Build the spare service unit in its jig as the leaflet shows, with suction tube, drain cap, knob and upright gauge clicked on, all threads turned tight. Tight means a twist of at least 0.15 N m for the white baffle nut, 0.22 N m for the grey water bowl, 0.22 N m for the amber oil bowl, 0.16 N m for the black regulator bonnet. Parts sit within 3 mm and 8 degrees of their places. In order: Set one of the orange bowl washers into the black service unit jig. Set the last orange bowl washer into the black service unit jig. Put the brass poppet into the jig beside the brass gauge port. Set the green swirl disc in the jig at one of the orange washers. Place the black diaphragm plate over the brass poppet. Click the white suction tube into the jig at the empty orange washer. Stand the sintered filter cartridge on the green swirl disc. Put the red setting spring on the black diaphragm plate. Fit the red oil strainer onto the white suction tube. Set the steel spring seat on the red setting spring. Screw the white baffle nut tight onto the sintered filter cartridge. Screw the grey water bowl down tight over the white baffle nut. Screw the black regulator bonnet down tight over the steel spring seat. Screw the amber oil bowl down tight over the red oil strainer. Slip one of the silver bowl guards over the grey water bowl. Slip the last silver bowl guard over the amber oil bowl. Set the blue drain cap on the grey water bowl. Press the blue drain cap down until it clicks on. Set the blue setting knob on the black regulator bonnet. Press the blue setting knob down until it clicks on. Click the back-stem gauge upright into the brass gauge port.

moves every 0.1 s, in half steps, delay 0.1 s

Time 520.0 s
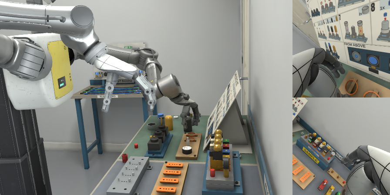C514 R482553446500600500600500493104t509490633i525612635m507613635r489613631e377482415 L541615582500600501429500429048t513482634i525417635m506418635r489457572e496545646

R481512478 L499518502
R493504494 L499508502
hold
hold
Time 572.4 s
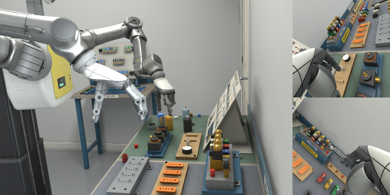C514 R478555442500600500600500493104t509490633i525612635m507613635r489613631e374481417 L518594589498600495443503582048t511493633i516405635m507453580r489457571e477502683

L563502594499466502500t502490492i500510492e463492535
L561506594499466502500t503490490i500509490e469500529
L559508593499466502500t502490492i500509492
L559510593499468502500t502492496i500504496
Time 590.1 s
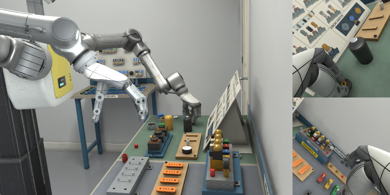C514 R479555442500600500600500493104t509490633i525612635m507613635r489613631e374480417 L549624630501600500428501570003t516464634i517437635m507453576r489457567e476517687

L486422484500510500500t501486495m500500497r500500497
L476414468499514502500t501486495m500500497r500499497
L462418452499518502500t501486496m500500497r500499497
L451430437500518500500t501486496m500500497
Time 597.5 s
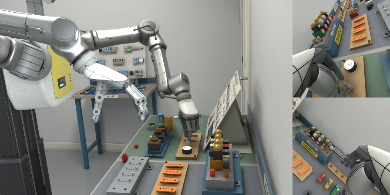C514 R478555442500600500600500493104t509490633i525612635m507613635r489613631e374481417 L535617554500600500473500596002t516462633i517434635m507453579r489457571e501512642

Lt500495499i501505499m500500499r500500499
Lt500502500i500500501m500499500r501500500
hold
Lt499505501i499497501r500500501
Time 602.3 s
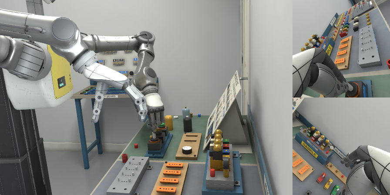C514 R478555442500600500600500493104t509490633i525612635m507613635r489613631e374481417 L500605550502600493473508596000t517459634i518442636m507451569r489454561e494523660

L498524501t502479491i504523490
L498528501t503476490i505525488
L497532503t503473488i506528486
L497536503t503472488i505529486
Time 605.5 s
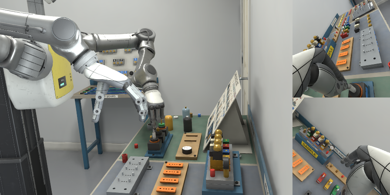C514 R478555442500600500600500493104t509490633i525612635m507613635r489613631e374480417 L500601550502600493473508596000t518455633i518446635m507452567r489454560e495519660

Lt502475489i505528486
Lt503475488
Lt503475488
L498498501t503474488
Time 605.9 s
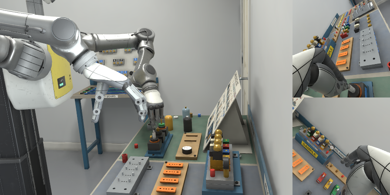C514 R479555442500600500600500493104t509490633i525612635m507613635r489613631e374480417 L500601550502600493473507596000t518455634i519446635m507452568r489454560e495519660

L499498502t503474488
Lt503474488
Lt503474488
Lt503474488
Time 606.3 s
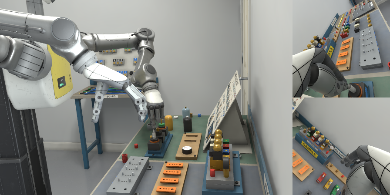C514 R478555442500600500600500493104t509490633i525612635m507613635r489613631e374480417 L500601550502600493473507596000t518455634i519446635m507452568r489454560e495519660

Lt503474488
L498496501501500502500t503474488
L502494501504500507500t503474488
L504494499504500507500t503474488
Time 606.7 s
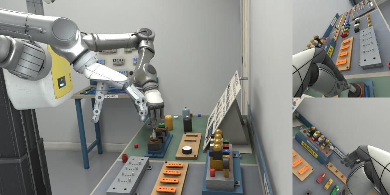C514 R478555442500600500600500493104t509490633i525612635m507613635r489613631e374480417 L500601550501600494473506596000t518455634i519446635m507452568r489454560e495516658

L502496501503500505500t503474488
L498502501t503474488
L497506503t503474488
L497508503t503474488
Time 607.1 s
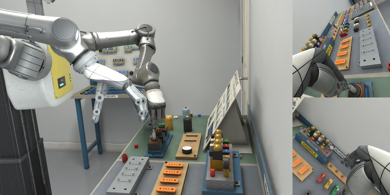C514 R478555442500600500600500493104t509490633i525612635m507613635r489613631e374480417 L501601550497600496472504596000t518455634i519446635m507452568r489454560e496515657

L499508502t503474488
L499508502t502478491i504524489
L498506501t501484494i503518492r500500501
Lt501489496i502513495m500500502r500501502
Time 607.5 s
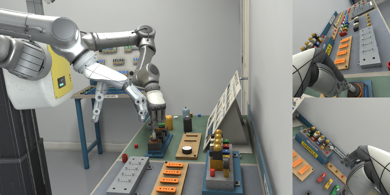C514 R478555442500600500600500493104t509490633i525612635m507613635r489613631e374480417 L501602550498600495472504596000t518455634i518447635m507452568r489454560e496516657

Lt500493498i501508497m500501504r500501504
Lt500494498m500501505r500501504
Lt500493498m500501504r500501504
Lt500493498m500500503
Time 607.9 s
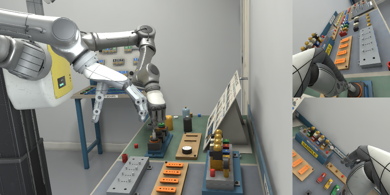C514 R478555442500600500600500493104t509490633i525612635m507613635r489613631e374480417 L501602550497600495472504596000t518456634i518446635m507453573r489455565e496516657

L497508503t500493498r500501502
L497512503t500493498
L495518503t500493498m500500501
L496520501t500493498
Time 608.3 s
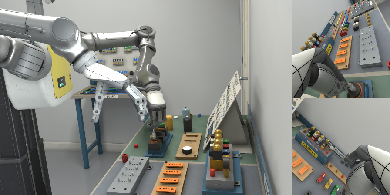C514 R478555442500600500600500493104t509490633i525612635m507613635r489613631e374480417 L502603550498600495472504596000t518456634i518446635m507453575r489456567e496516657

L494522500
L492518500t501491497i502508497
L491516502t501490497i502509497m500500499
L491520502t501489496i502511496r500499499
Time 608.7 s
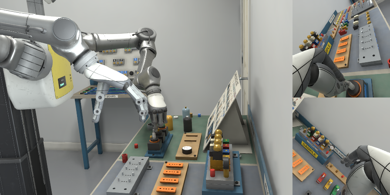C514 R478555442500600500600500493104t509490633i525612635m507613635r489613631e374480417 L502605550498600495472504596000t517456634i519447635m507453575r489456567e496519657

L491524502t501488496i501512495
L491530502t502486495i502514494m500500499
L491532502t501487496i501509496r500500499
Lt502483494i502515493m500500498
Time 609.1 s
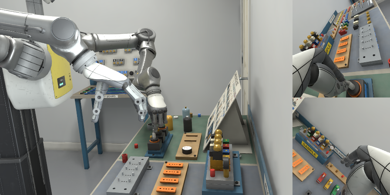C514 R478555442500600500600500493104t509490633i525612635m507613635r489613631e374480417 L503606550498600495472504596000t517457634i520448635m507453574r489455566e496520657

L487530503t502482494i501514494r500500499
Lt502483494i503517493r500500499
Lt502482493i503518492m500500499
L484500500t502480493i504519492r500500499
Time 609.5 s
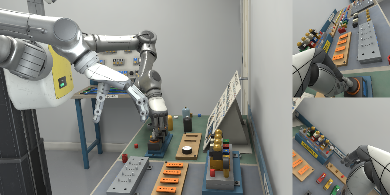C514 R479555442500600500600500493104t509490633i525612635m507613635r489613631e374480417 L503609550498600496472503596000t517457635i518446635m507453572r489455564e496522657

L485496500t502479492i504520491
L486492498t502478491i504522490m500500499r500499499
L484488498t501491497i501507497
L484486498t501487496i502510496m500500501r500500501
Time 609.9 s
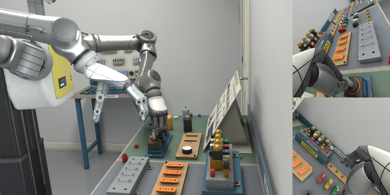C514 R479555442500600500600500493104t509490633i525612635m507613635r489613631e374480417 L503609550498600496472503596000t517456635i518446635m507453571r489454563e496522657

Lt503475490i505523489m500500501
Lt503474489i505525489m500500499r500500499
Lt503473488i505525488m500499498
Lt502476490i504522490m500499498r500499498
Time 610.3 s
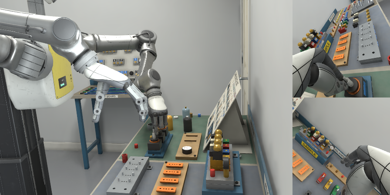C514 R479555442500600500600500493104t509490633i525612635m507613635r489613631e374480417 L503608551498600496472503596000t517456635i518446635m507452571r489455563e496521657

L488492499t502480491i504519491r500500499
L496496501500498500500t500494496i501504497m500501504r500501503
L499498502t498511499i499486500m500502508r500501506
L497498503500498500500t497517500i498480500m500501508r500501506
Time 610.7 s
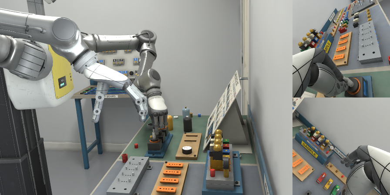C514 R478555442500600500600500493104t509490633i525612635m507613635r489613631e374480417 L503608551498600496471503596000t517458633i518443634m507453574r489455565e496521657

L497498503500496500500t497516501i498481501m500501504r500501506
Li499490500m500500502
Li500497500m500500502
L499498502498498499500
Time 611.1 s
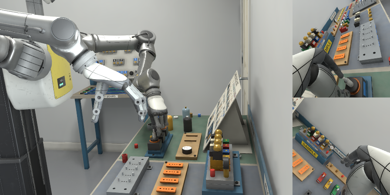C514 R478555442500600500600500493104t509490633i525612635m507613635r489613631e374480417 L503608551498600496469503595018t515474634i516425635m507453579r489456571e496522657

L498496501498496499500
L498498501500496500500t500499500
L498488501
L498472501
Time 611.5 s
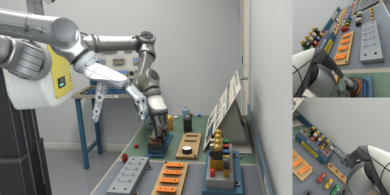C514 R478555442500600500600500493104t509490633i525612635m507613635r489613631e374480417 L503607551498600496467503594018t515473634i517425635m507453580r489456571e495522658

L500458506
L503454511
L508460529500498500500e490448520
L521472558500492500500e477456537
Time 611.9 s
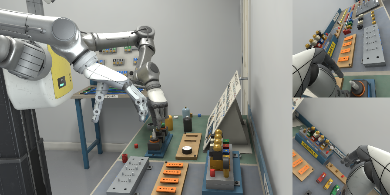C514 R478555442500600500600500493104t509490633i525612635m507613635r489613631e374480417 L504598553498600496466503594018t515473634i517425635m507453580r489456571e494513660

L531486581500488500500
L539496598500486500500
L544500604502484499500
L543504606502484501500
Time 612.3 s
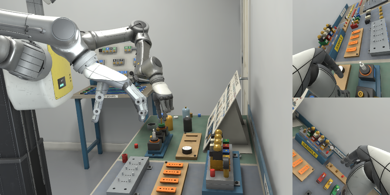C514 R478555442500600500600500493104t509490633i525612635m507613635r489613631e374481417 L513597575499600496456503590018t515473634i517425635m507453580r489456571e485508675

L542506603502484501500
L542504603502484499500
L543504606502484499500e461472537
L544504604502484501500
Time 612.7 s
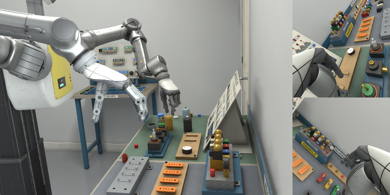C514 R478555442500600500600500493104t509490633i525612635m507613635r489613631e374480417 L522598594500600497447502585018t515473634i517425635m507453580r489456571e475503685

L542504603502484501500
L542506603502484499500
L544504604502482499500
L544504604502482501500
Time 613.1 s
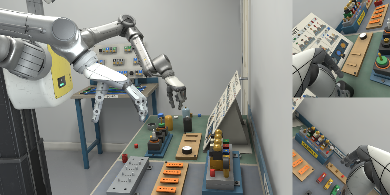C514 R478555442500600500600500493104t509490633i525612635m507613635r489613631e374480417 L531599616500600498437502578018t515473634i517425635m507453580r489456571e468498691

L542506603502484501500
L542508603502484499500
L542512601502484499500
L542518601502484499500
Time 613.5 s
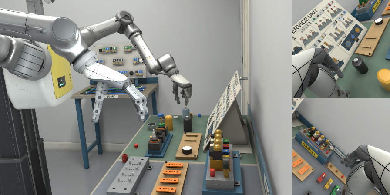C514 R478555442500600500600500493104t509490633i525612635m507613635r489613631e374480417 L540602638500600498428501569018t515473634i517425635m507453580r489456571e467493690

L543528599502484499500
L540538596502484501500
L533548582502484501500
L525556561502486499500
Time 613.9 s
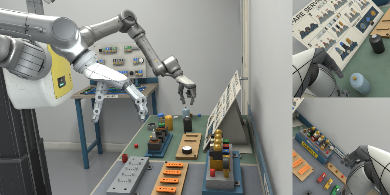C514 R478555442500600500600500493104t509490633i525612635m507613635r489613631e374480417 L549609658500600499421501561018t515473634i517425635m507453580r489456571e472495687

L514556539502490499500
L505546520502494499500
L500530506
L498512501500498500500
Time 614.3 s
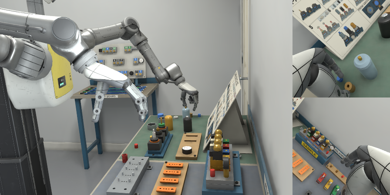C514 R478555442500600500600500493104t509490633i525612635m507613635r489613631e374480417 L552620663500600500418500557018t515473634i517425635m507453580r489456571e473505688

L498500499
hold
hold
hold
hold
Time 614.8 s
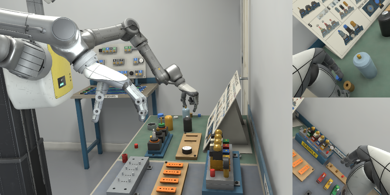C514 R478555442500600500600500493104t509490633i525612635m507613635r489613631e374480417 L552620663500600500417500556018t515473634i517425635m507453580r489456571e473505688

L497498497
hold
hold
hold
L498514499
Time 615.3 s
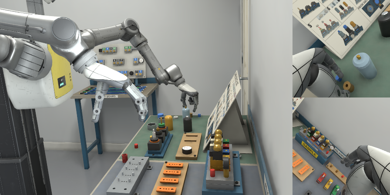C514 R478555442500600500600500493104t509490633i525612635m507613635r489613631e374480417 L551620663500600500417500556018t515473634i517425635m507453580r489456571e472506688

L500528500
L500530500
L498522499501500498500
hold
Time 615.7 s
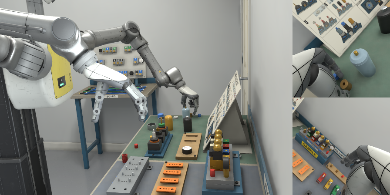C514 R479555442500600500600500493104t509490633i525612635m507613635r489613631e374480417 L552625663500600500417500556018t515473634i517425635m507453580r489456571e473511689

L498502501
L498498499
hold
L498498499
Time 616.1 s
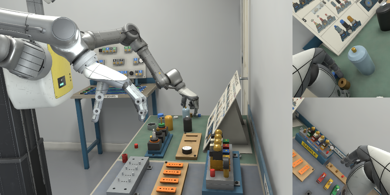C514 R478555442500600500600500493104t509490633i525612635m507613635r489613631e374480417 L552626663500600500417500556018t515473634i517425635m507453580r489456571e472512689

Lt501497500
Lt501494500i500504500
hold
Lt501495500i500504500
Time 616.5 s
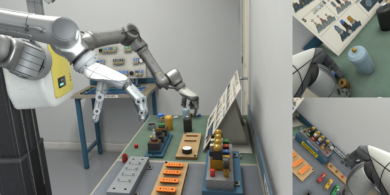C514 R478555442500600500600500493104t509490633i525612635m507613635r489613631e374480417 L552626663500600500417500556011t516468634i517428635m507453580r489456571e472512689

Lt501495500i500504500
Lt501495500i500504500
Lt501495500i500504500
Lt500498499i500502499
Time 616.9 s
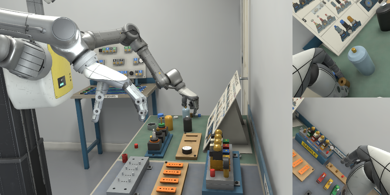C514 R478555442500600500600500493104t509490633i525612635m507613635r489613631e374480417 L552626663500600500417500556006t516464635i517430636m507453580r489456571e472512689

Lt501494498i501507498m500500498r500500498
Lt501490497i502511497m500500496r500500497
L498494499t501489496i501511497r500500497
L496476499t501488496m500500496r500500497
L495452496500502500500t501488496m500500497r500500497
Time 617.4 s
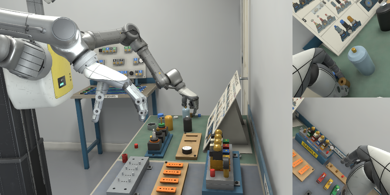C514 R479555442500600500600500493104t509490633i525612635m507613635r489613631e374480417 L552624663501600500417500556005t516463634i517432635m507453576r489456568e472510689

L489426487500510500500t501489497m500500497r500500497
L483410472500518500500t501489497i502511497m500500497r500500497e508410473
L472410453500522500500t501489497m500500497r500499497e494420484
L460422435499522502500t501489497m500500497r500499497e482440497
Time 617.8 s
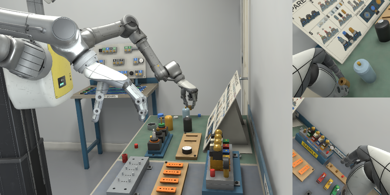C514 R478555442500600500600500493104t509490633i525612635m507613635r489613631e374480417 L550610659501600500422501563005t516463634i517432635m507453573r489456564e471495687

L450438420499524502500t500489497m500500497r500499497e481456501
L446454412499524502500t500489497m500499497r500499498e488466497
L443468407499524502500t500489497e498474491
L443478401499524502500t500489497m500499499r500499499
